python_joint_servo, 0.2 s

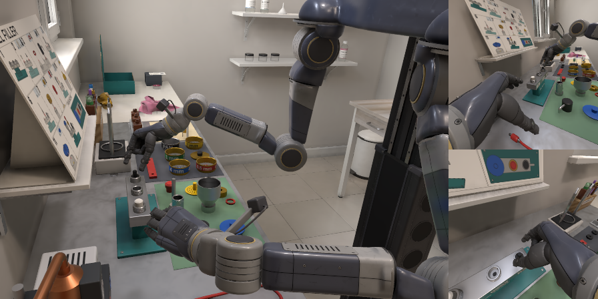R joints 16 10 3 100 3 -60 41, 545 -316 166, 43 33 -84, 65 -76 3, 28, tips 14 19 128, 15 79 129, 6 44 67, -10 43 57, -22 41 52. L joints 59 37 -83 83 104 -53 -43, 471 46 175, -13 -66 -74, -67 61 -42, 96, tips 15 12 123, 21 -106 124, 4 -106 125, -13 -107 122, -28 -104 102. Torso joints 648. Base. Camera 582 624 619, -28 -87 -40, -96 29 5
right.servo_j([0.274, 0.168, 0.052, 1.751, 0.053, -1.055, 0.723])
right.gripper.move(0.028)
right.move_thumb(0.014, 0.019, 0.128)
right.move_index(0.015, 0.079, 0.129)
right.move_middle(0.006, 0.044, 0.067)
right.move_ring(-0.010, 0.043, 0.057)
right.move_little(-0.022, 0.041, 0.052)
left.servo_j([1.038, 0.654, -1.456, 1.442, 1.813, -0.919, -0.757])
left.gripper.move(0.096)
left.move_thumb(0.015, 0.012, 0.123)
left.move_index(0.021, -0.106, 0.124)
left.move_middle(0.004, -0.106, 0.125)
left.move_ring(-0.013, -0.107, 0.122)
left.move_little(-0.028, -0.104, 0.102)
torso.move(0.648)
base.move(0.000, 0.000, 0.000)

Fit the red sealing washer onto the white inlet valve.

right.gripper.move(0.065)
right.move_thumb(0.016, -0.010, 0.124)
right.move_index(0.015, 0.105, 0.124)
right.move_middle(0.006, 0.044, 0.073)
right.move_ring(-0.010, 0.041, 0.061)
right.move_little(-0.022, 0.040, 0.057)
